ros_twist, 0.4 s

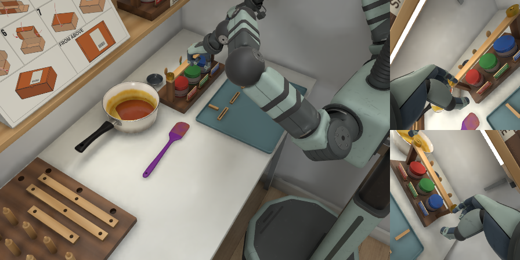R 598 -89 203, -1 0 -100, 90 43 -1, 25, tips 13 13 104, 12 66 105, 6 36 63, -8 33 56. L 563 149 197, 0 0 -100, -99 -17 0, 25, tips 12 -13 104, 13 -65 106, 5 -36 62, -8 -34 55. Base. Camera -48 888 971, 42 -50 -76, -74 -67 3

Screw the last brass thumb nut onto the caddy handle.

finished: true
